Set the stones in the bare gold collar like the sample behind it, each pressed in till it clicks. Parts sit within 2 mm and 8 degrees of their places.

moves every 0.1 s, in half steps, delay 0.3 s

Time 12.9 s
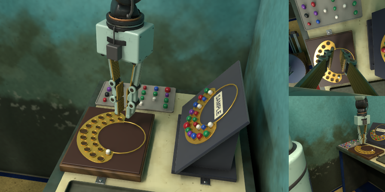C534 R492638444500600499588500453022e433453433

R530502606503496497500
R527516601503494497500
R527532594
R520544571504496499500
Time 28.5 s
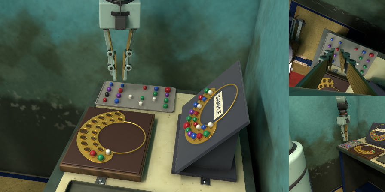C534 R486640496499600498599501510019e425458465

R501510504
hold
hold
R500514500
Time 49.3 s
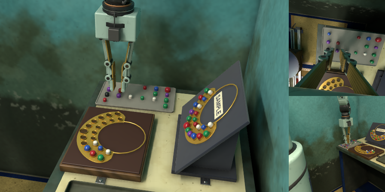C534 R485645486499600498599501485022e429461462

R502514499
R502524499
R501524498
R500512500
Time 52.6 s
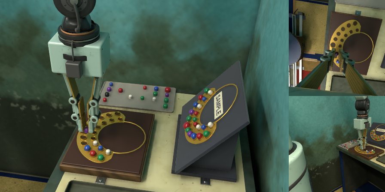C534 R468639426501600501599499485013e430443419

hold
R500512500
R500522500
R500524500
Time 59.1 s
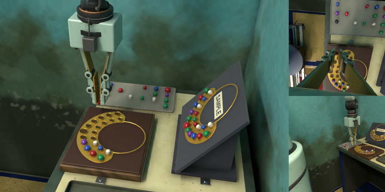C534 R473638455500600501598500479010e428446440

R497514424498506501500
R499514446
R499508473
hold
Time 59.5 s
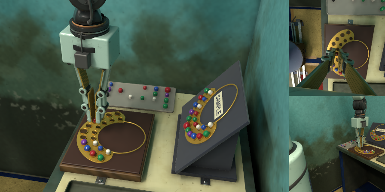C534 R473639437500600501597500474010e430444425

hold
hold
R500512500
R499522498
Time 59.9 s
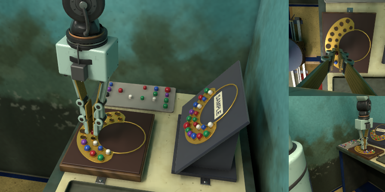C534 R472641427500600501596500472010e432446420

R501524498
R500516500
R500516500
R500518500
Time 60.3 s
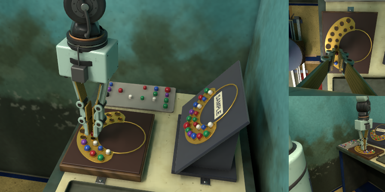C534 R472643427500600500596500472010e433447421

R500514500
hold
hold
R500508500500500500510
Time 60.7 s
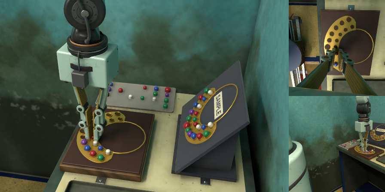C534 R472646427500600500596500472010e434450421

R500502500500502500506
R500500500
hold
hold
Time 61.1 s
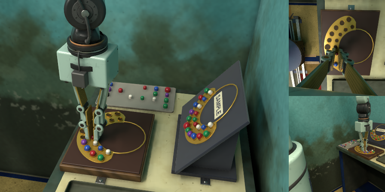C534 R472646427500600500596500472010e434449421

R500496500
R500480500
R504464505500502500506
R523464523500512500500
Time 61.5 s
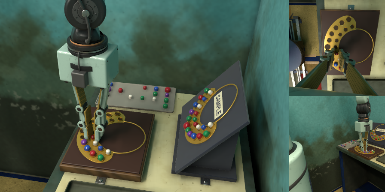C534 R472646427500600500596500472016e434449421

R548476544500524500500
R565488560501530502500
R573494566500532500500
R576498570500532500500
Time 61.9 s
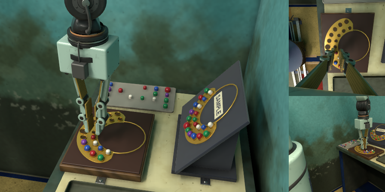C534 R473641428501600500595500470016e431445422

R575502572499532498500
R575502572501532498500
R576502570503532497500
R578502569503532495500
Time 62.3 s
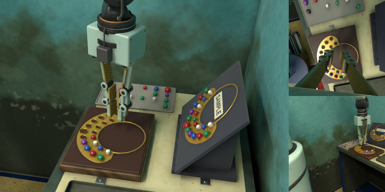C534 R489638442499600499585501447022e433451430

R574504570501532496500
R572518569501532496500
R566536562503530495500
R551544546503526495500
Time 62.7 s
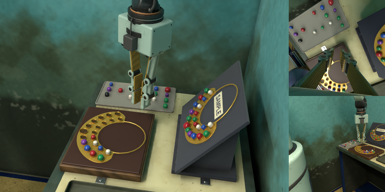C534 R503638455498600499572501430022e436460439

R531540527503520495500
R513526511503510495500
R503512503
R500500500
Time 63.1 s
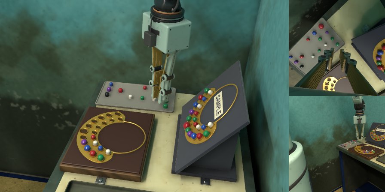C534 R519644470498600499552500415022e441475446

hold
R499502498
R500512500
R502524499
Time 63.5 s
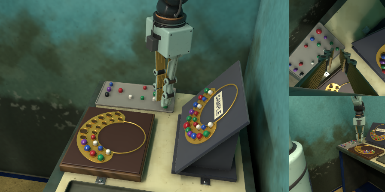C534 R521647472500600500548500412022e442478447

R502524499
R500514500
hold
hold
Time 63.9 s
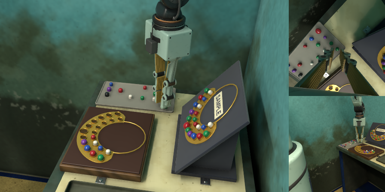C534 R520650472500600500548500412022e442480447

hold
R500500500500500500478
hold
hold
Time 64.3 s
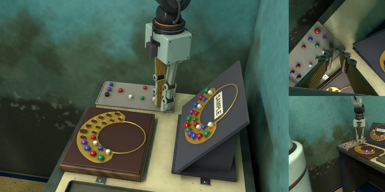C534 R521651472500600500548500412022e443481447

hold
R500496500
R500472500
R497446497500504500500
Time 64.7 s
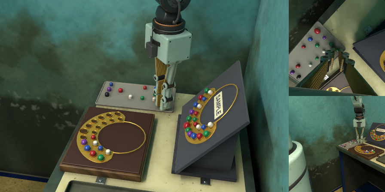C534 R521651472500600500548500412013e443481447

R479438485500516500500
R460452470501528502500
R441472454501536502500
R430484445499538504500
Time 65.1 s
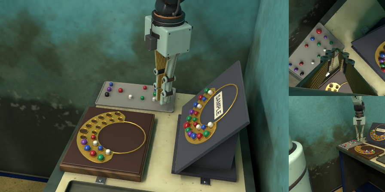C534 R520644471501600500546500411013e441476446

R425494442499536504500
R425498442499536504500
R425500442499536504500
R425500440497536505500
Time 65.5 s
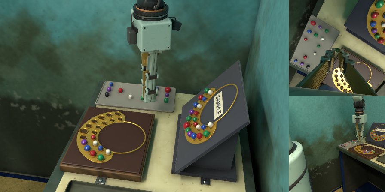C534 R507638461502600501521500402013e436462441

R425500442497536505500
R423500443499536504500
R425502442499538504500
R425502440499538504500
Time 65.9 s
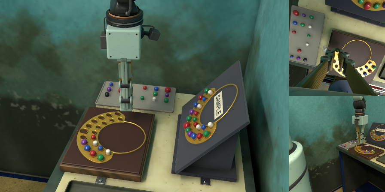C534 R491638449502600501494501400013e433452435

R428504444499536502500
R428506446497534503500
R442512456497530503500
R460514470499524504500
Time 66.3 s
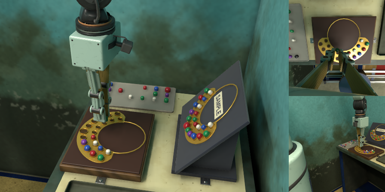C534 R475639437502600501467502406013e430445428

R479510483499514504500
hold
hold
hold
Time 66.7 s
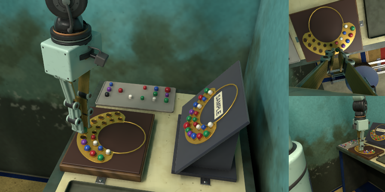C534 R464640429501600501450501414013e430443423

R502510501
R501520502
R500524500
R499518498
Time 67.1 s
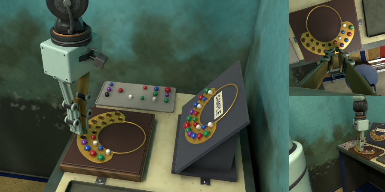C534 R463641428500600500448500415013e430443422

R500516500
R500516500
R500516500
hold
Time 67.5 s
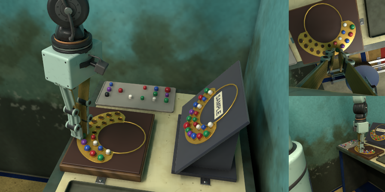C534 R463645428500600500448500415013e432447423

hold
R500508500500500500510
R500502500500500500506
R500500500
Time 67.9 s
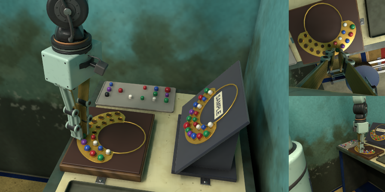C534 R463645428500600500448500415013e432447423

R500496500
R500480500
R505464505500496500508
R524462526500486500500
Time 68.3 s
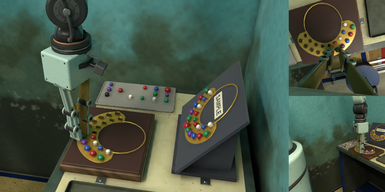C534 R463646428500600500448500415019e432447423

R548476551498474501500
R566488571499468502500
R573494579500468500500
R576500582500468500500
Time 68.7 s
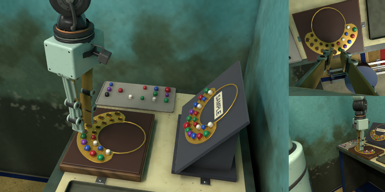C534 R465640430501600501452501412027e429443424

R574502583501468498500
R576500582501468498500
R576502582503468497500
R578500584503466497500
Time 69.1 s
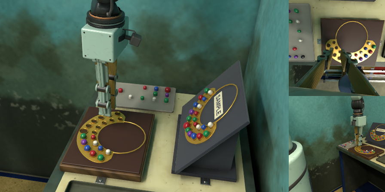C534 R480638446499600499474499404027e430448434

R576502582503466497500
R576500582503468495500
R576502582503468495500
R576502582503468495500
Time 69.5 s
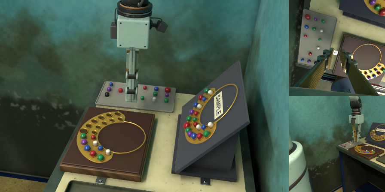C534 R498638466498600499501499400027e433457444

R576506582503468497500
R573520579503468497500
R568534572503468495500
R551546554503472495500
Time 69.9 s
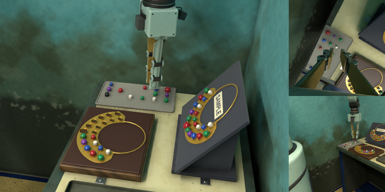C534 R513638481498600499522499402027e436469453

R530544533505480495500
R515530515505490495500
hold
hold
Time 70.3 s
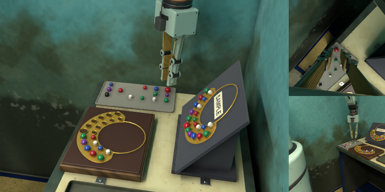C534 R526643496498600498544499410027e440489461

R501500498501500498500
hold
R500502500
R500512500
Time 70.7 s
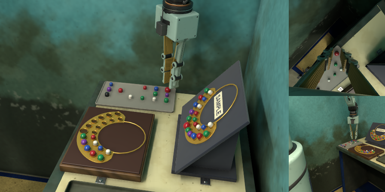C534 R528647498500600500548500412027e441492461

R500524500
R502526499
R502514499
hold
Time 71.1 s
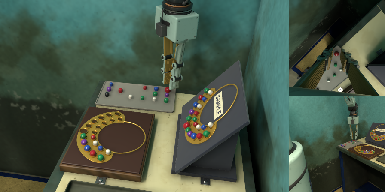C534 R528648498500600500548500412027e441492461

hold
hold
R500500500500500500473
hold
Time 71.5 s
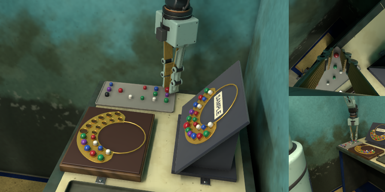C534 R528651498500600500548500412027e442495461

hold
hold
R500496500
R500472500
R495444497
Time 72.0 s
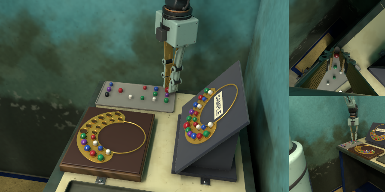C534 R528651498500600500548500412018e442495461

R477434477500494500500
R456450454501488502500
R435472433501486502500
R424484422499486502500
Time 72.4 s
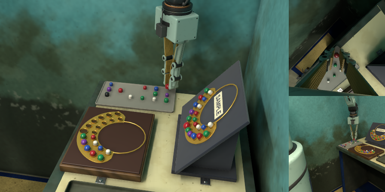C534 R528646497501600500548500412018e441490461

R418494417497486505500
R418500417497486505500
R420502417497486505500
R420500417497486505500
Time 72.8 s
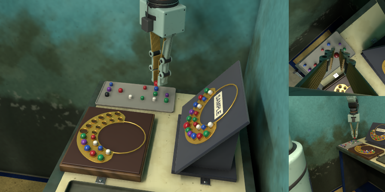C534 R518639487502600501555500417018e436470454

R418500417497486505500
R418502417497488505500
R418500417497486505500
R420502417497486505500
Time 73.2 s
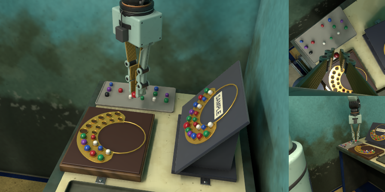C534 R500638470503600501564499423018e432456445

R420504417497486505500
R423508420497486505500
R438510437497488505500
R456514454497492505500
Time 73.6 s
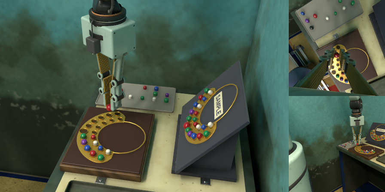C534 R481638450502600501572499431018e430447436

R477512477497496503500
hold
hold
hold
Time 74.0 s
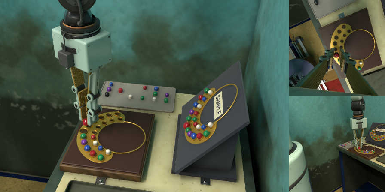C534 R467640436501600501578500437018e429443428

hold
hold
R500512500
R499522498
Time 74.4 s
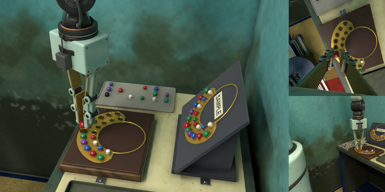C534 R466641435500600500578500437018e429444428

R499524498
R500518500
R500516500
R500518500
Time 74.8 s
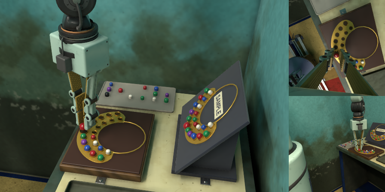C534 R466642435500600500578500437018e431446428

R500516500
hold
hold
R499508498500500500510
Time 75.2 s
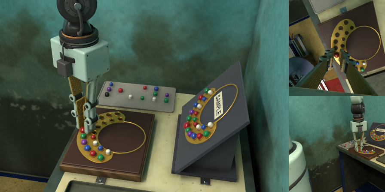C534 R466645435500600500578500437018e432448429

R499504498500500500506
R500502500
hold
R500500500
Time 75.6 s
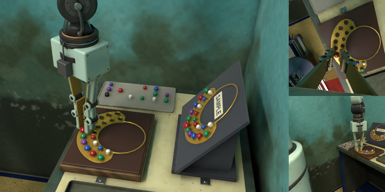C534 R466645435500600500578500437018e432448428

hold
hold
hold
hold
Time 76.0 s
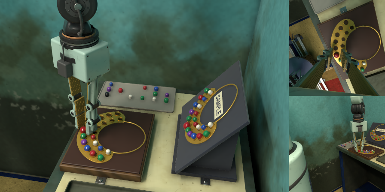C534 R466645435500600500578500437028e432448428

R500496500
R500480500
R503464503500500500495
R520464526
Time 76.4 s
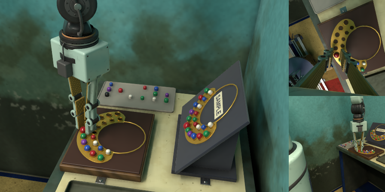C534 R466646435500600500578500437024e432448428

R539476549
R555490569
R561494576
R562498580
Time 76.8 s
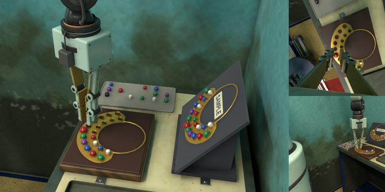C534 R469639438500600500578500437019e429444429

R562500580
R562500580
R564502579
R562502580
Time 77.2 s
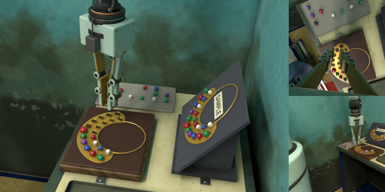C534 R482638455499600499578500437019e429448439

R562506578
R561518576
R555536569
R540544551
